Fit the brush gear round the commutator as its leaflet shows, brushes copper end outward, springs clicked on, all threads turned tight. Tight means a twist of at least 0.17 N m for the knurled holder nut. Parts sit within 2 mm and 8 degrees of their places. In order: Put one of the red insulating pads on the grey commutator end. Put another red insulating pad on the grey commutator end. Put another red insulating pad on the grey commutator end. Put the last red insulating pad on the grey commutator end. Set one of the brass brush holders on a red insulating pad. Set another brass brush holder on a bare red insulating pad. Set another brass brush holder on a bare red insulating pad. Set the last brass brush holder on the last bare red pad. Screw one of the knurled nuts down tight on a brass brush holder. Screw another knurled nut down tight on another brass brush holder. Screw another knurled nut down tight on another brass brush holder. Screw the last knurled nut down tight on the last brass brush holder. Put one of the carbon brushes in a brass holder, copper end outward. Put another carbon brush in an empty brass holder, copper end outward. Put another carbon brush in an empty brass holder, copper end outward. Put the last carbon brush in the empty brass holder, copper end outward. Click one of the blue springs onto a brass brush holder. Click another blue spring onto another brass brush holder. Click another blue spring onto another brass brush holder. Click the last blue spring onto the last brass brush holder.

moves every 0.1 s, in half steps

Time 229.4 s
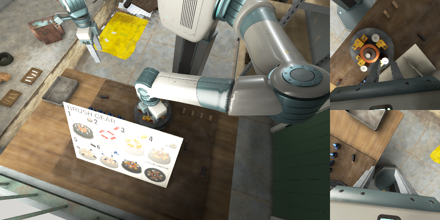C564 R418651399500600500491500600072e372575469 L490661317500600500567500426031e566565293

hold
hold
L504498502499496502500
hold
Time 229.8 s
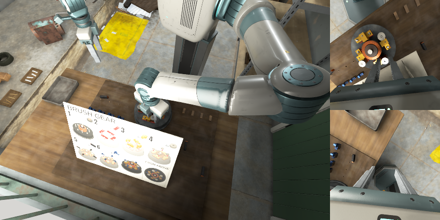C564 R418651399500600500491500600072e372575469 L490661317500600500577500436031e566565293

hold
L502500501
L502500501500524500469
L502500501500568500500e496504500
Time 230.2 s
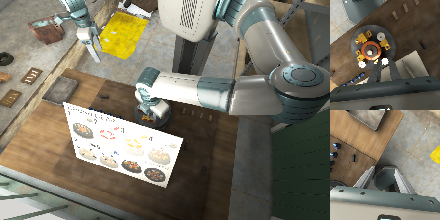C564 R418651399500600500491500600072e372575469 L490661317500600500572500431023e566565293

L502498501500610500500
L502498501500634500500
L502498501500642500500e498508499
L502498501500642500500
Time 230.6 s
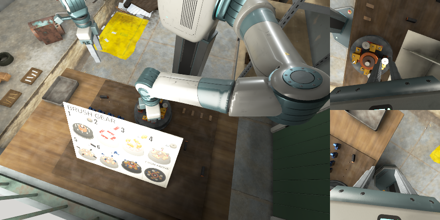C564 R418651399500600500491500600072e372575469 L490661317500600500516500401023e567566292

L502498501500642500500
L502498501500644500500e499512497
L502498501500644500500
L502498501500644500500e498504499
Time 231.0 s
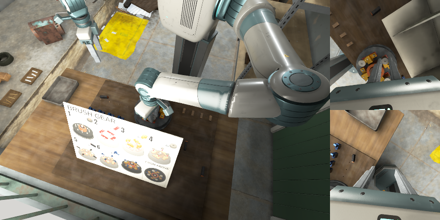C564 R418651399500600500491500600072e372575469 L490661317500600500430500428023e567567292

L502498501500644500500
L502498501500644500500
L502498501500644500500e501508498
L502498501500642500500
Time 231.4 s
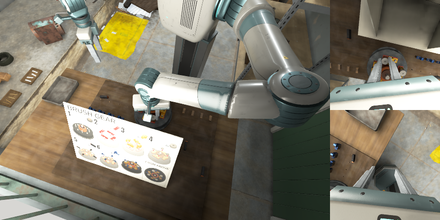C564 R418651399500600500491500600072e372576469 L490661317500600500400500493023e567568292

L502498501500642500500
L502498501499642502500e501508498
L502498501499644502500
L502498501500644500500
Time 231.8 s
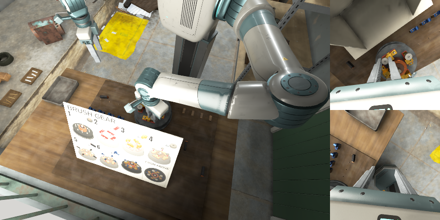C564 R418651399500600500491500600072e372575469 L490661317500600500435500576023e567569292

L502498501500644500500e498508499
L502498501500644500500
L502498501500618500500
L502496501500574500500
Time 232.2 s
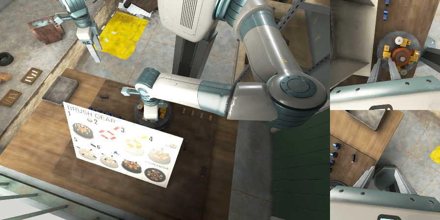C564 R418651399500600500491500600072e372575469 L490661317500600500505500600023e567571291

hold
hold
hold
hold
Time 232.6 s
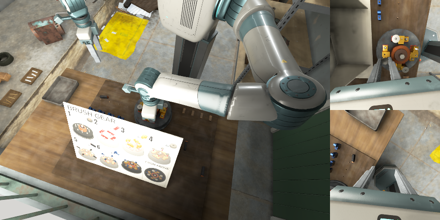C564 R418651399500600500491500600072e372575469 L490661317500600500513500599023e568571291

L502496501500454500510e497494501
L502496501500408500508
L502498501500372500500e497492501
L504500502500360500500
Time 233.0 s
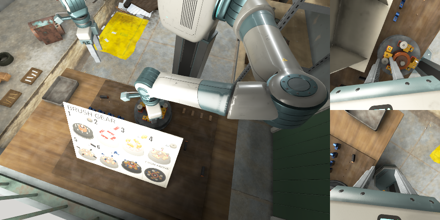C564 R418651399500600500491500600072e372575469 L490661317500600500464500593031e567570291

L504500502500358500500e497494501
L504498502500356500500
L502498501500356500500e497492501
L502498501500356500500
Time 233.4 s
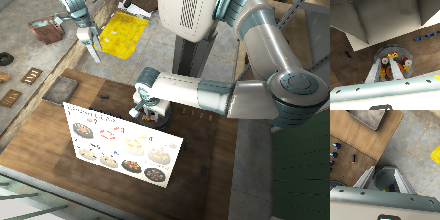C564 R418651399500600500491500600072e372576469 L490661317500600500411500545031e567569292

L502498501499356502500
L502498501499356502500e497496501
L502498501501356503500
L502498501502356501500e497494501
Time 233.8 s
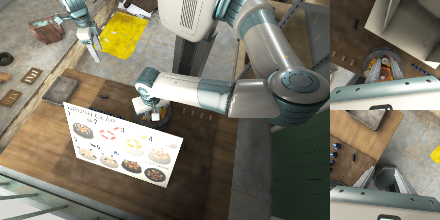C564 R418651399500600500491500600072e372575469 L490661317500600500411500455031e567568292

L504500502502356501500
L504498502500356500500e495490502
L502498501500356500500
L502498501500356500500
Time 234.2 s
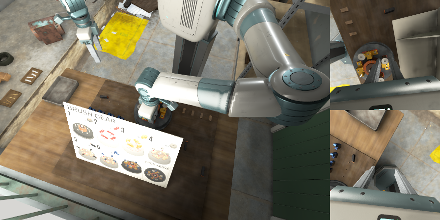C564 R418651399500600500491500600072e372575469 L490661317500600500474500404031e567566292

L502498501500356500500e495492502
L502500501500356500500
L501498503500356500500
L501498503500364500500e495492502
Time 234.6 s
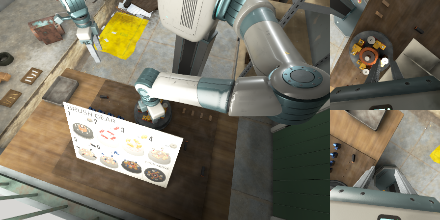C564 R418651399500600500491500600072e372575469 L490661317500600500545500411031e566565292

L502498501500402500500
hold
hold
hold
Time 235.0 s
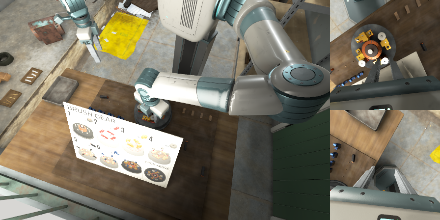C564 R418651399500600500491500600072e372575469 L490661317500600500578500437031e566564293

hold
hold
L504498502499546502469
L504498502499592502500
L504498502500628500500e498508499
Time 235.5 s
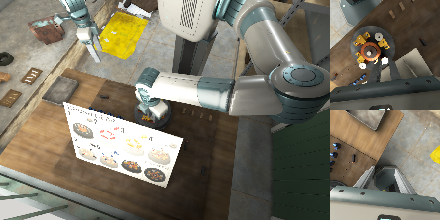C564 R418651399500600500491500600072e372575469 L490661317500600500570500428024e566565292

L504498502500640500500
L504498502500642500500
L504498502500644500500e501508498
L504498502500644500500
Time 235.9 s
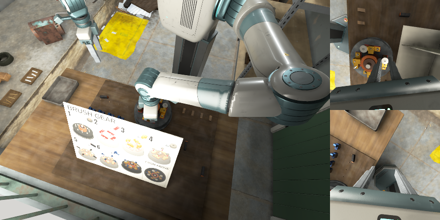C564 R418651399500600500491500600072e372575469 L490661317500600500487500401024e567566292

L502498501498644499500
L502498501498644499500e496508498
L502498501499644502500
L503498499499644502500
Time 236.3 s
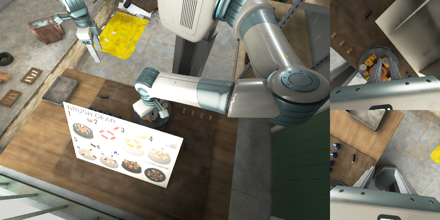C564 R418651399500600500491500600072e372575469 L490661317500600500418500443024e567568292

L503498499499644502500e503506499
L503498499499644502500
L503498499499644502500
L502498501500644500500e498504499
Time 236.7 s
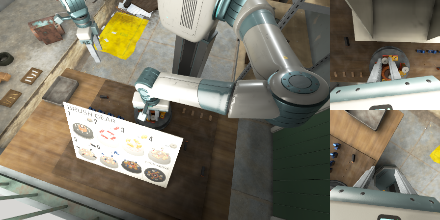C564 R418651399500600500491500600072e372576469 L490661317500600500403500523024e567569292

L502498501500644500500
L502498501499644502500
L502498501499644502500e501510498
L502498501499644502500
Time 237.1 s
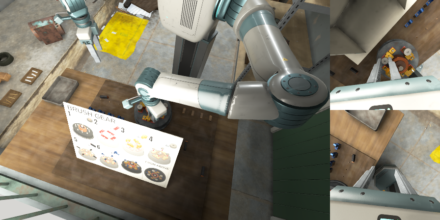C564 R418651399500600500491500600072e372575469 L490661317500600500442500582024e568570292

L502498501500636500500
L502498501500596500500
L502498501500552500500
hold
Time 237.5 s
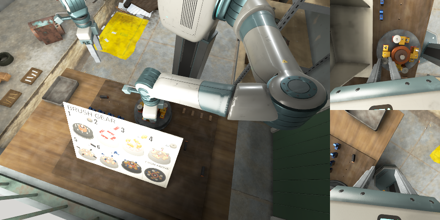C564 R418651399500600500491500600072e372575469 L490661317500600500511500599024e568571291

hold
hold
hold
L502498501500456500510e495492502
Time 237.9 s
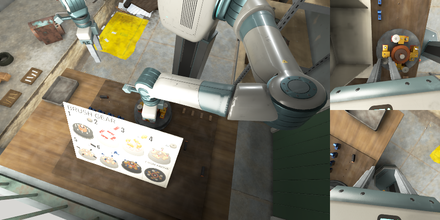C564 R418651399500600500491500600072e372575469 L490661317500600500512500599024e568571291

L502498501500410500507
L502498501500376500500
L502498501500364500500e497494501
L502498501500362500500
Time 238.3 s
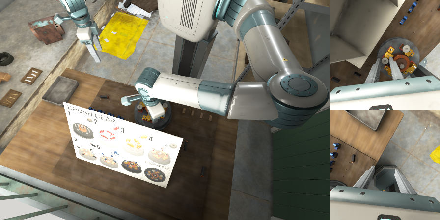C564 R418651399500600500491500600072e372575469 L490661317500600500447500585031e567570291

L502498501500362500500
L502498501500362500500e497494501
L502498501500362500500
L502498501500360500500
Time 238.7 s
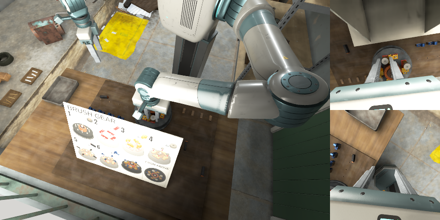C564 R418651399500600500491500600072e372576469 L490661317500600500402500520031e567569292

L504498502500368500500e497494501
L504498502500406500500
L502498501499450502500
hold
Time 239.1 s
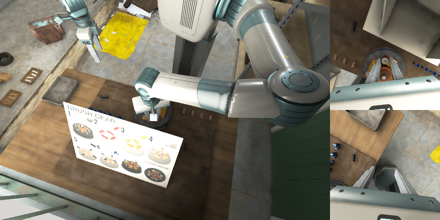C564 R418651399500600500491500600072e372575469 L490661317500600500405500470031e567568292

hold
hold
L502498501500500500500
L504498502500524500469
L504498502500566500500
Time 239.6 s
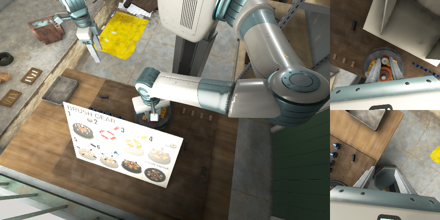C564 R418651399500600500491500600072e372575469 L490661317500600500404500472024e567568292

L502500501500608500500e501506498
L502500501500630500500
L502500501500638500500
L502500501500640500500e498508499
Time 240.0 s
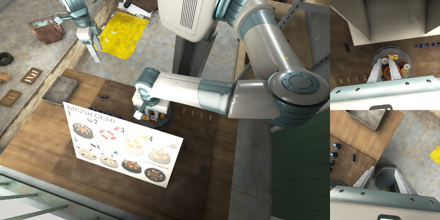C564 R418651399500600500491500600072e372575469 L490661317500600500407500537024e567569292

L502498501500640500500
L504498502500640500500
L504498502500616500500
L504498502500574500500
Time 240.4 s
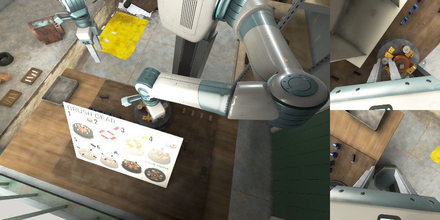C564 R418651399500600500491500600072e372576469 L490661317500600500460500592023e568570291

hold
hold
hold
hold
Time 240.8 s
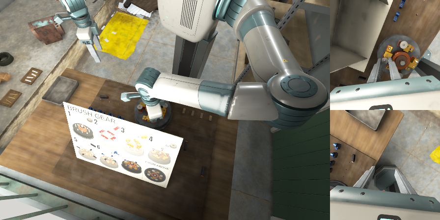C564 R418651399500600500491500600072e372576469 L490661317500600500473500596023e568571291

L502498501500546500500e496500500
L502498501499582502500
L502498501499580502500
hold
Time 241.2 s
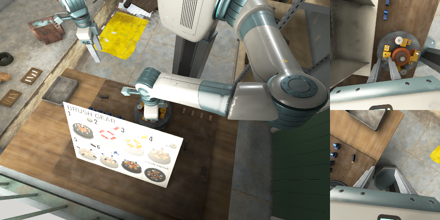C564 R418651399500600500491500600072e372575469 L490661317500600500504500600024e568571291

L502500501500520500500
hold
hold
hold
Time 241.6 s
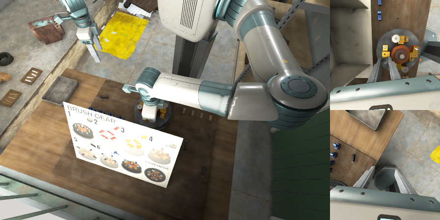C564 R418651399500600500491500600072e372575469 L490661317500600500513500599023e568571291

L502500501500456500510e495492502
L502500501500412500508
L502498501500376500500
L502496501500366500500
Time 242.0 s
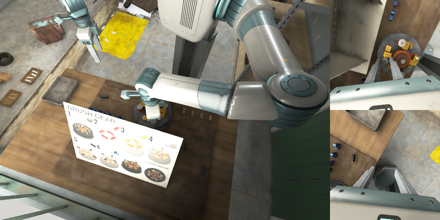C564 R418651399500600500491500600072e372575469 L490661317500600500474500597031e567570291

L502496501500364500500e497494501
L502498501500364500500
L502498501500362500500
L502498501500362500500e497494501
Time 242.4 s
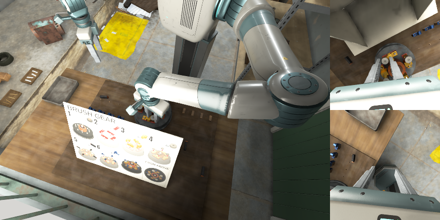C564 R418651399500600500491500600072e372575469 L490661317500600500413500550031e567569292

L502500501500362500500
L502500501499364502500
L504500502499364502500e497496501
L504498502500370500500
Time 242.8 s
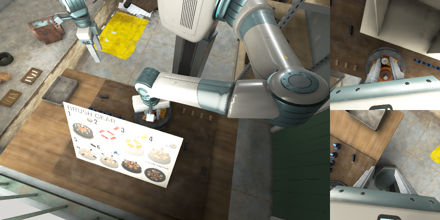C564 R418651399500600500491500600072e372575469 L490661317500600500404500473031e567568292

L502498501500406500500
hold
hold
hold
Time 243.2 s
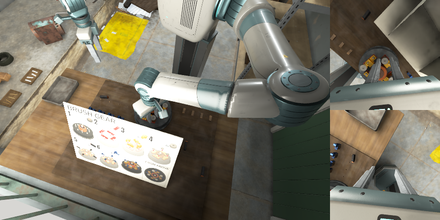C564 R418651399500600500491500600072e372575469 L490661317500600500423500437031e567568292

hold
hold
L504498502500544500469
L504498502500588500500e501506498
L504498502500622500500
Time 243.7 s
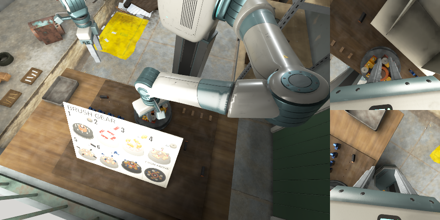C564 R418651399500600500491500600072e372575469 L490661317500600500412500453024e567568292

L502498501500634500500e498506499
L502498501500638500500
L502498501500640500500e500502500
L502498501500640500500
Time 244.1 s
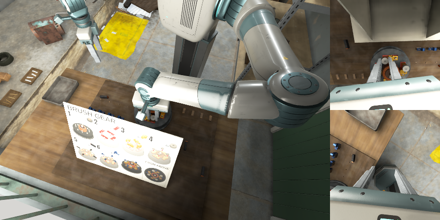C564 R418651399500600500491500600072e372575469 L490661317500600500404500528024e567569292

L502498501500640500500
L502498501500642500500e498508499
L502498501500634500500
L502498501500596500500
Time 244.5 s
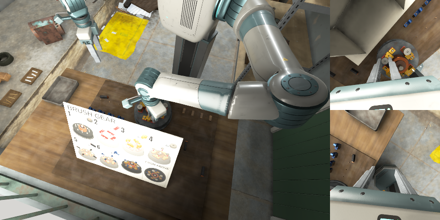C564 R418651399500600500491500600072e372575469 L490661317500600500452500588024e567570292

L504498502500554500500
hold
hold
hold
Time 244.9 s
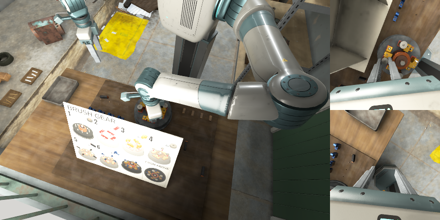C564 R418651399500600500491500600072e372576469 L490661317500600500474500597023e568570291

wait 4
L504500500
hold
hold
L504500500500544500500
L504500500500580500500e498504499
L504500500500578500500
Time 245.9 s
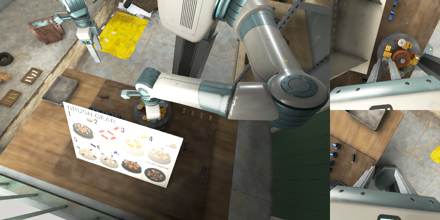C564 R418651399500600500491500600072e372575469 L490661317500600500492500600024e568571291

L502500501500548500500
hold
hold
hold
